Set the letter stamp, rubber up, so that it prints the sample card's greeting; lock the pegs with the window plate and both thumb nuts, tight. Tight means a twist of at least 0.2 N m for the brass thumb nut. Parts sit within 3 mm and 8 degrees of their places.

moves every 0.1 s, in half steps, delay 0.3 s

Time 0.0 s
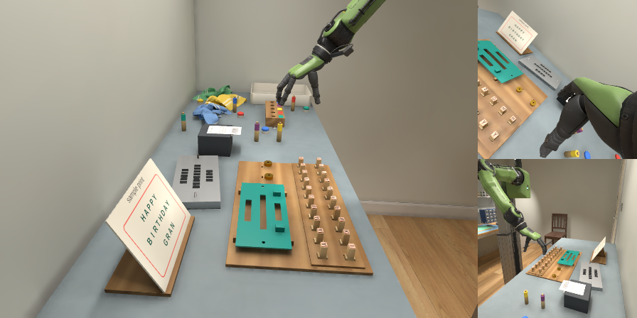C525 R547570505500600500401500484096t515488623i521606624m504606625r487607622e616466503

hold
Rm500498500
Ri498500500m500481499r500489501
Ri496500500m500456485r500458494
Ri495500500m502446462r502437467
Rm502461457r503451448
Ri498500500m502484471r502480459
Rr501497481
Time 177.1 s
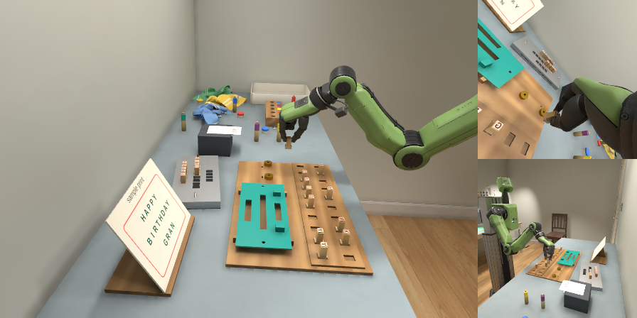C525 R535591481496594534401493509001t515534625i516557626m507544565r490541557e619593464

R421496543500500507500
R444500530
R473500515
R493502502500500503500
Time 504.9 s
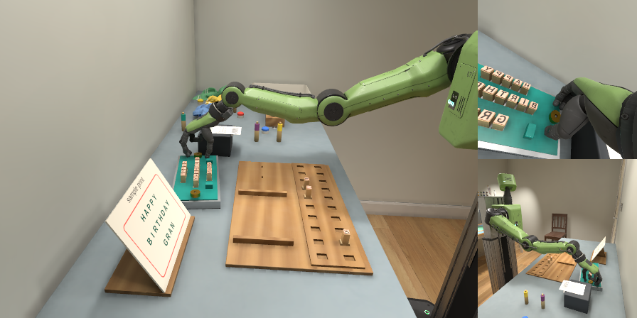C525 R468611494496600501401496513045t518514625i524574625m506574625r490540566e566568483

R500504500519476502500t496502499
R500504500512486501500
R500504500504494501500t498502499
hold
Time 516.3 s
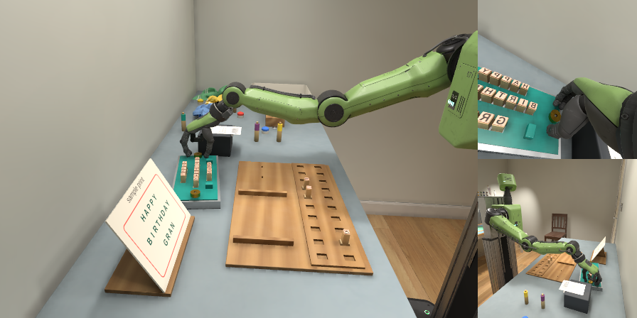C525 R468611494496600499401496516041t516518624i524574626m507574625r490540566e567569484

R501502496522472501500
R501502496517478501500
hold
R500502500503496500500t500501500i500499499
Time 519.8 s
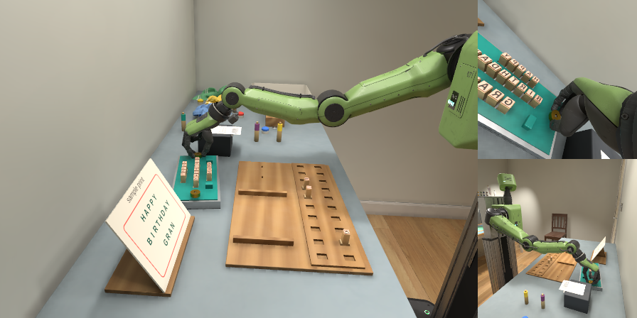C525 R468611494496599512400496497016t513528623i524560625m504559625r490541557e566569482

R500502503479530504500r500501499
R499502502482522504500
R500502500490512503500t511530488i496484493m502484492
R498502499
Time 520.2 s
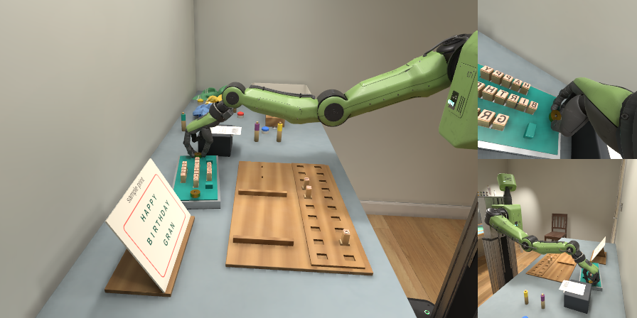C525 R468611494496600497402496519015t511529623i524559625m503559625r490542556e567569484

R498502499500500500500
Rt512531487
hold
hold
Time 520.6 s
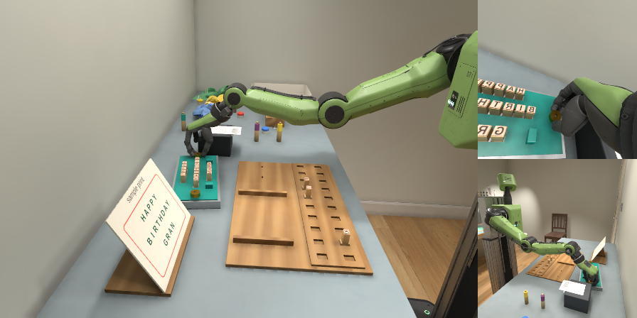C525 R468611494493599490405496530016t510529623i524560625m506559625r490543555e567570484

Rt512531487
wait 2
Rt507516496i499491497m499492497
Rt499500500i500499500m500499500
Rt500499500i500501500m500501500
Rt501498500i499503500m500502500
Rt501497500i499504500m500503500
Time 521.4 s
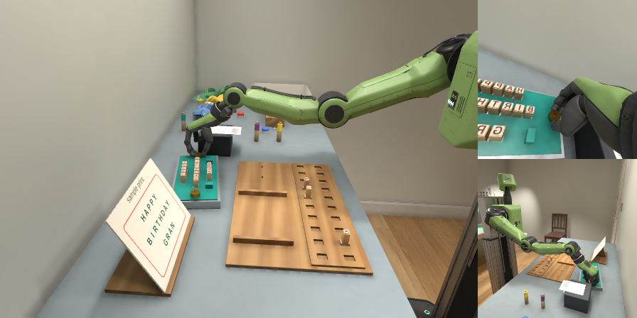C525 R468611495493599490405497530017t511528624i524561625m506559625r490543555e567570484

Rt502493500i500508500m500510500r500499503
Rt504490500i501510500m500515500r500499505
Rt505491501m500515500r500499506
Rt504493501m500505500r500499506
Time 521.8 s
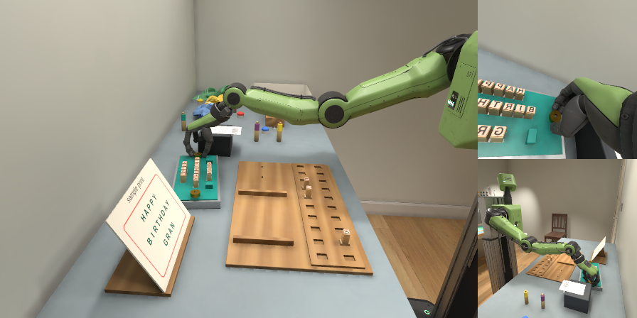C525 R468611494493599490405497530024t511525624i523565625m506563625r490543555e567570484

Rt503496501m500499500r500499505
Rm500497500
Rt502499500r500500502
Rt501500500r500500501
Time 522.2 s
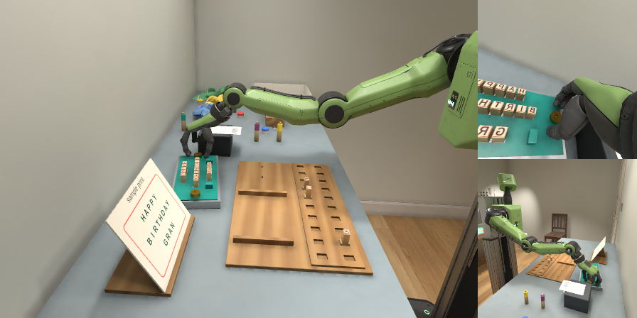C525 R468611494493599490404497529045t515516624i524574625m506577625r490541563e567570484

hold
Rt500501500
R500502500506494499500
R500500500512482497500t500502500
R500500500521474496500
R498500499522472497500t499502500
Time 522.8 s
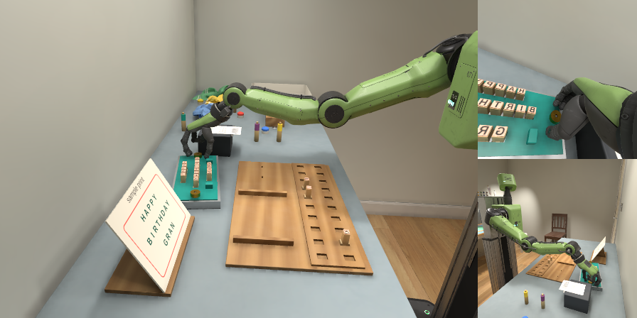C525 R468611494493599490404497529044t516515624i524574625m506574625r490541566e567570484

R498500496521472499500t498502500
R501500496521472499500
R501502496523470500500
R501502496523470500500
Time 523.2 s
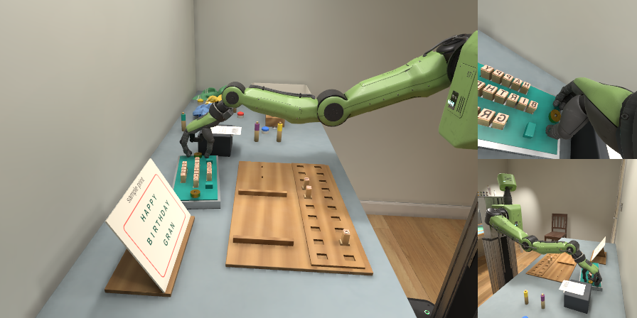C525 R468611494497600501401496513042t517517624i524574625m506574625r490541566e566568483

R500502497517478501500t499500500
R500502500509490502500t499500501
hold
hold
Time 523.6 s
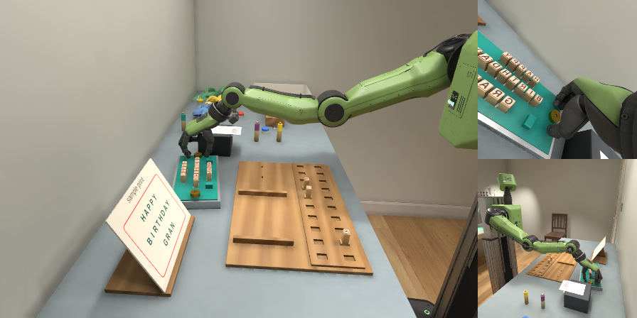C525 R468611494495599516400497491040t515519624i524574625m506574625r490541566e566569482

Rt499499500
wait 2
Rt500506499i500495500m500496500
hold
Ri500495500m500496500
Rt501498500i500495500m500496500
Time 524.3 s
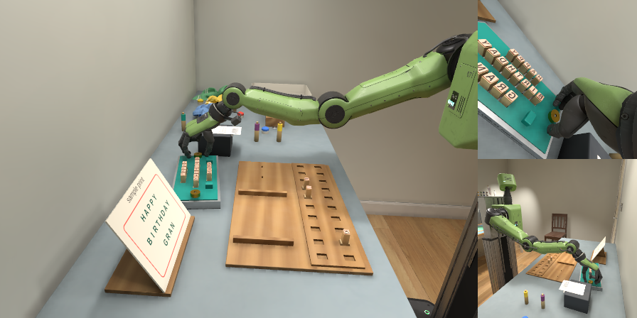C525 R468611494494598520401496486040t515519625i524574625m506574625r490541566e567570482

Rt500497500i500495500m500496500
Ri500495500m500496500
Ri500495500m500496500
Ri500494500m500496500
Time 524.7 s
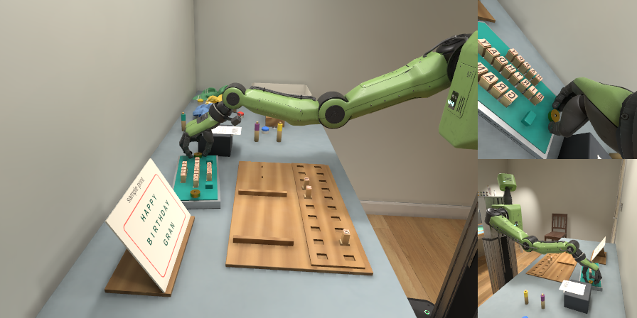C525 R468611494494598520401496486030t515524624i524568625m506569625r490541566e567570482

Ri500494499m500496500
Ri500496499m500495500
Ri500499499m500495500
Rt500501500i499499500m500501500
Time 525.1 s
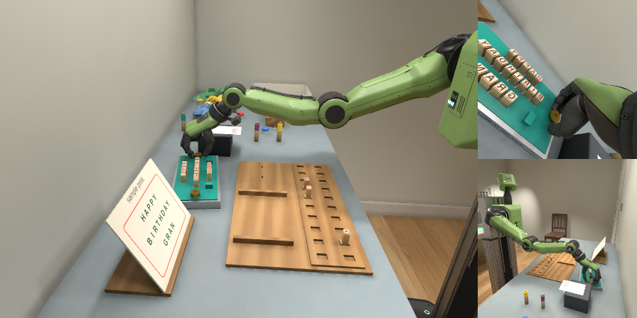C525 R468611494493598520401496486027t515521624i524563626m506564625r490541566e567570482

Rt501514498i499493498m500495497r500500499
Rt502526493i498487496m499489495r500500497
Rt503533488i497482493m499484492
Rt503530488r500500497
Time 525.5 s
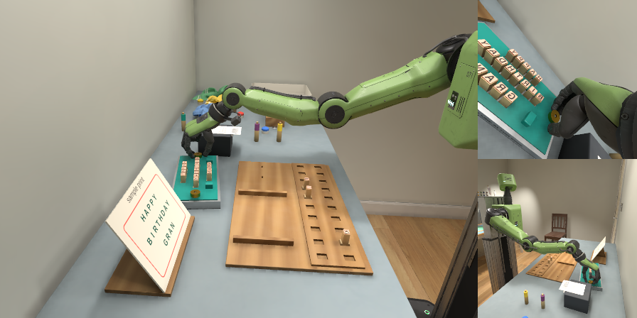C525 R468611494493598520401496486024t515522624i524561626m506561625r490541566e567570482

Rt503531487i496480492m499484492r500500497
hold
R500502500496506499500t503531488r500500497
R500502503487516497500
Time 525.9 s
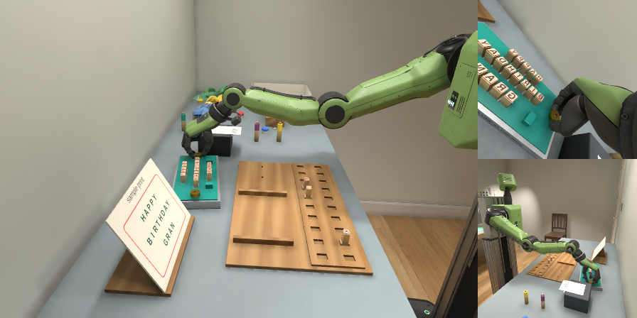C525 R468611494493598520401496487017t516528623i524560625m506559625r490541562e567570482

R499502504481524498500r500501497
R499502504478528499500
R501502506483522499500
Rm501484492r500501499
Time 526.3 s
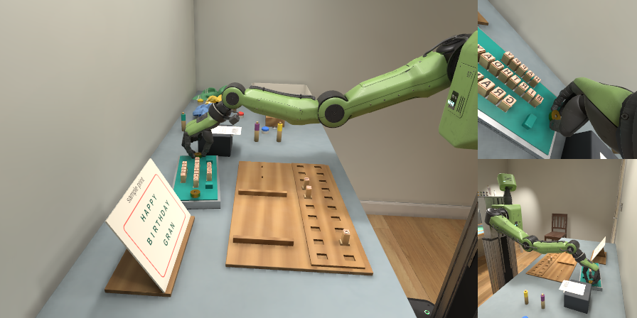C525 R468611493495599514400496494016t514528623i523559625m504559624r490541559e567569482

R500502503497504500500
hold
Rt508532487r500501499
R502502501
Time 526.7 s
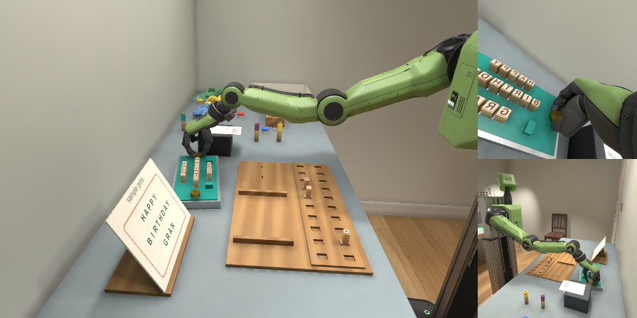C525 R468611493497600505400497506016t511528623i524558625m505559624r490542557e566568483

hold
hold
R502502501492512501500t509532487
R500502503483522502500
R502502504480528503500
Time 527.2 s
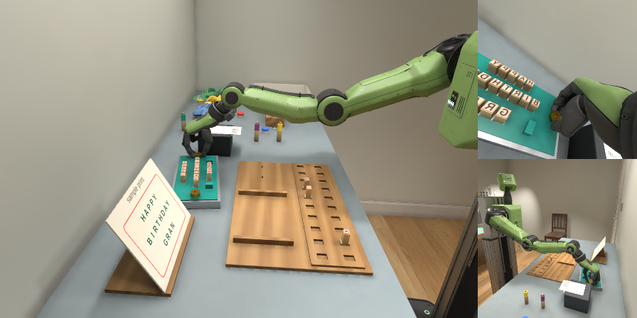C525 R468611494497600505400496507016t512528623i524558625m505559624r490543556e566568483

R502502504480526503500
R502502501488518503500t512532487m500482492
R502502501
hold
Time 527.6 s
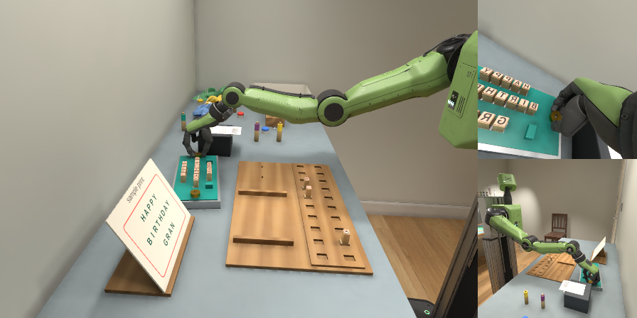C525 R468611494495600496402496520016t510528623i524558625m505560625r490543556e567569483

Rt514532487
hold
Rt515532487
hold
hold
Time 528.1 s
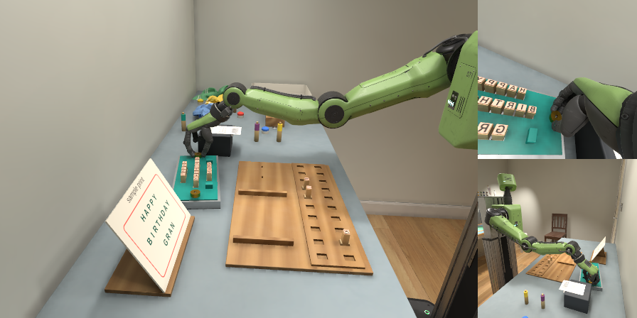C525 R468611494494599491404496527016t509528623i524558625m507561625r490543556e567570484

Rt508517495i498490496m499490496
Rt499500500i500499500m500499500
Rt500499500i500501500m500501500
Rt500498500i499503500m500502500
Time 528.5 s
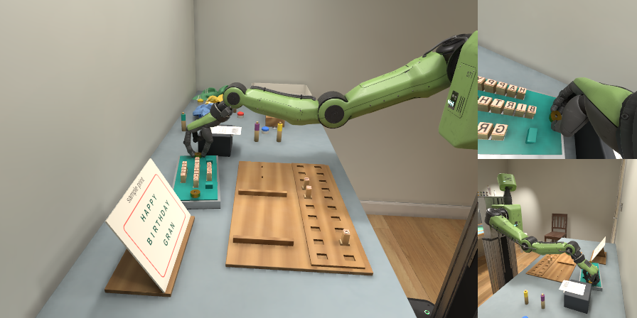C525 R468611494494599491404496527016t510528623i524558625m507561625r490543556e567570484

Rt501497500i499504500m500503500
Rt502493500i500511500m500508500r500499502
Rt504489501i500515499m500513500r500499505
Rt505489501i500510500m500513500r500499505
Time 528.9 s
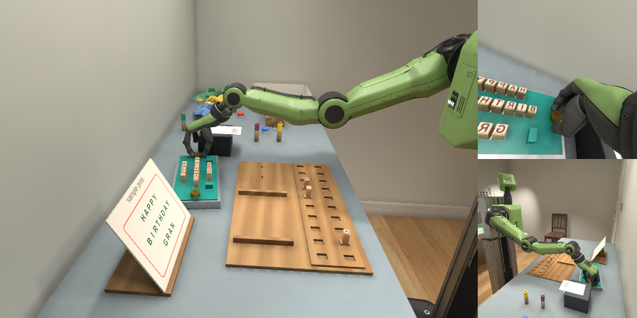C525 R468611494494599491404496527021t509526623i524561626m506563625r490543556e567570484

Rt505492501i500504500m500506500r500499505
Rt505495500m500499500r500499505
Ri500499500r500499504
Rt502499500r500499503
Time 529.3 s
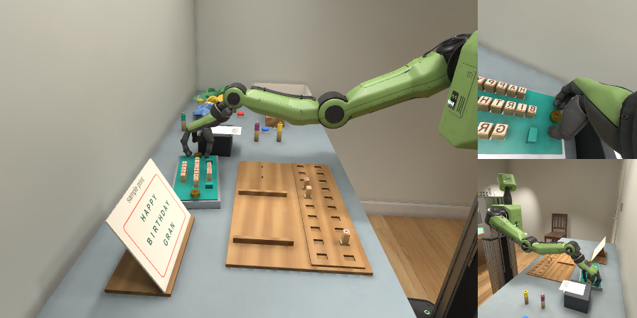C525 R468611494494599491404496527045t514516624i524575625m506577625r490542561e567570484

Rt501501501
Rt500502501
Rt500502501
R498502499504494498500t500503500
R498502499512484497500t499503500
R498500499518476496500t499504500
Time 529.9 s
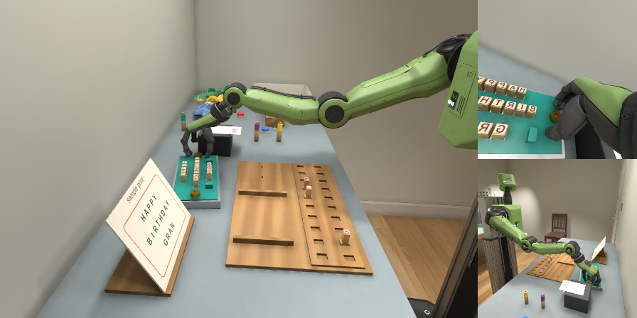C525 R468611494494599491404496527046t517514625i524574625m506574625r490540566e567570484

R498500499520472497500t498503500
R498500499521472499500t498502500
R500502497521472499500t498502499
R500502497520472500500
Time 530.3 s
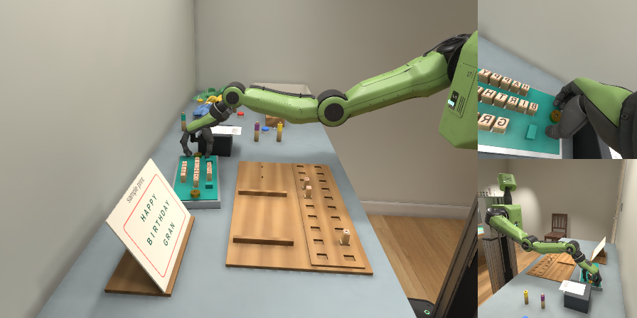C525 R468611494497600498402497517043t517516625i524574625m506574625r490540566e566568483

R501502496522472501500
R502502497516478502500t499499500
R501502498509490502500
hold
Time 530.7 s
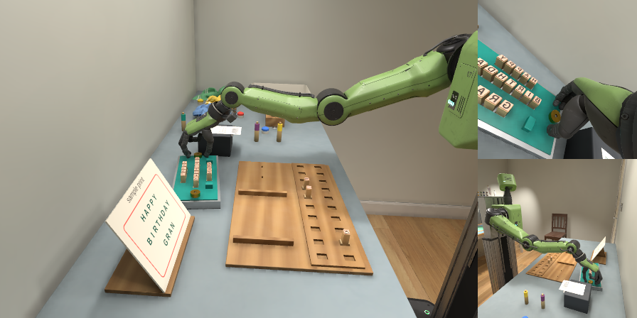C525 R468611494496599513400497496040t515519624i524574625m506574625r490540566e566568483

Rt500499500
hold
hold
Rt500504500i500495500m500495500
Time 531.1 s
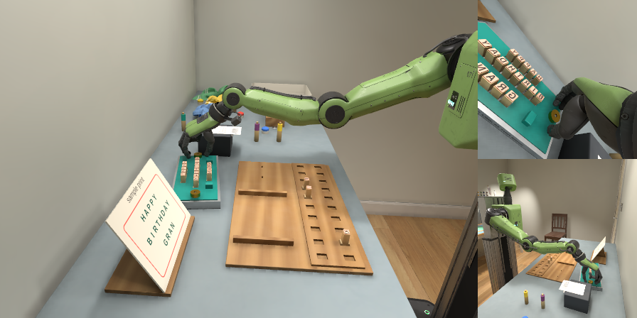C525 R468611494494598520401496486041t515519624i524574625m506574625r490540566e567570482

hold
Rt501504500i500494500m500495500
R500502500t500504500i500494500m500495500
Ri500494500m500495500
Rt500503500i500494500m500495500
Rt500504500i500493499m500495500
